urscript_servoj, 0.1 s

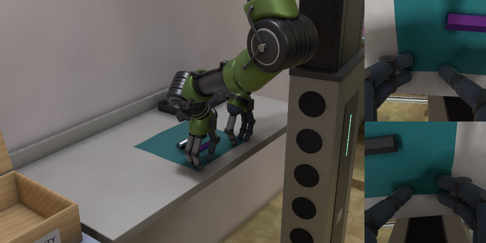R joints -59 -36 102 28 -31 139, 147 -54 17, 0 1 -100, -15 -99 -1, 31, tips 0 -25 145, 12 23 146, -12 23 146. L joints -18 -36 102 44 -66 81, 171 117 17, 0 0 -100, -15 -99 0, 31, tips 0 25 145, 12 -23 146, -12 -23 146. Torso joints 845. Base. Camera -427 1131 642, 50 -77 -40, -84 -53 -3
servoj([-1.0334, -0.6220, 1.7835, 0.4882, -0.5480, 2.4173]) # right
rq_move(192) # right
set_thumb([0.000, -0.025, 0.145]) # right
set_index([0.012, 0.023, 0.146]) # right
set_middle([-0.012, 0.023, 0.146]) # right
servoj([-0.3155, -0.6295, 1.7872, 0.7656, -1.1589, 1.4133]) # left
rq_move(192) # left
set_thumb([0.000, 0.025, 0.145]) # left
set_index([0.012, -0.023, 0.146]) # left
set_middle([-0.012, -0.023, 0.146]) # left
set_torso([0.845])
set_base([0.000, 0.000, 0.0000])

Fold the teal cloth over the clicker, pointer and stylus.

servoj([-1.0330, -0.6206, 1.7758, 0.4901, -0.5472, 2.4138]) # right
rq_move(209) # right
set_thumb([0.000, -0.020, 0.145]) # right
set_index([0.012, 0.020, 0.146]) # right
set_middle([-0.012, 0.018, 0.146]) # right
servoj([-0.3144, -0.6272, 1.7785, 0.7635, -1.1575, 1.4115]) # left
rq_move(229) # left
set_thumb([0.000, 0.020, 0.145]) # left
set_index([0.012, -0.020, 0.146]) # left
set_middle([-0.012, -0.020, 0.146]) # left
